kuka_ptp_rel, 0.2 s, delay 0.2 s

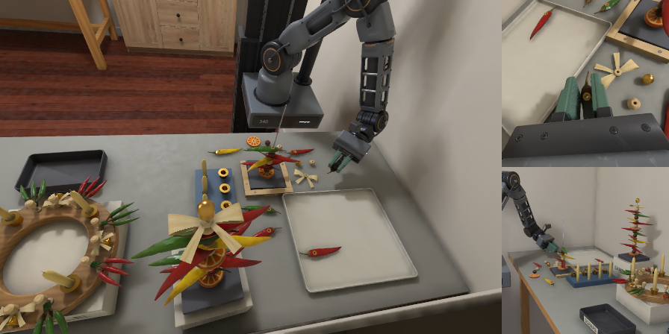R joints -40 33 121 -77 63 -30, 463 123 871, 58 -65 -50, -75 -66 -1, 18. Torso joints 440. Base. Camera 854 -263 1392, -59 18 -78, 13 98 13

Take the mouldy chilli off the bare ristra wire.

PTP_REL {A1 0.02, A2 1.65, A3 -0.80, A4 0.01, A5 0.05, A6 0.41}
GRIP(32.1)
